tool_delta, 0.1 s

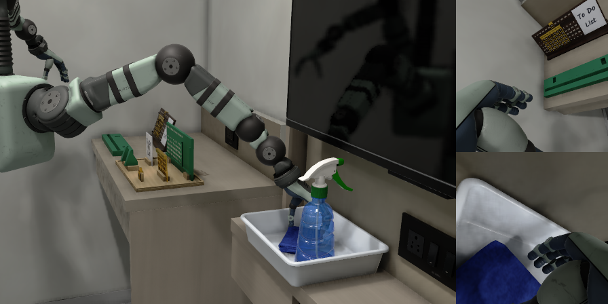R 198 481 1174, -2 100 1, 97 2 -24, 62, tips 13 2 105, 18 77 105, 3 76 105, -10 78 102. L -602 238 1858, 0 100 0, -55 0 -84, 81, tips 13 10 103, 18 -89 104, 3 -89 105, -11 -90 102. Base. Camera 507, 1 25 97, 100 -2 0

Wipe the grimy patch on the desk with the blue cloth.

R501500522499500501499t500500500i500499501m500500500r500500500 L500500500500500500500 B500500500
